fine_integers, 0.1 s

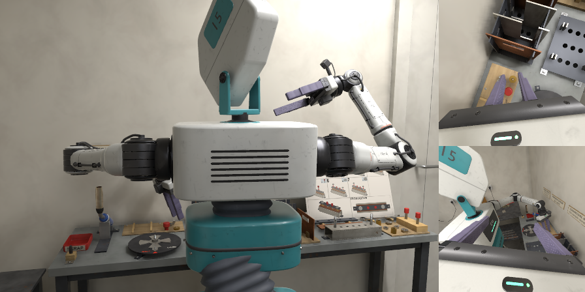R 311 -185 500, -13 94 -31, 93 1 -36, 128. L 534 174 65, 19 -29 -94, -84 -55 0, 35. Base. Camera -735 133 485, 99 -10 -11, -10 -99 0
31102,-18458,49999,-15405,-11959,-7082,12800,53426,17405,6522,25869,-14002,4562,3494,0,0,0

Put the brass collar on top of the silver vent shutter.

31091,-18470,50010,-15408,-11958,-7081,12800,53375,17386,6071,25868,-13998,4566,3494,-16,0,0
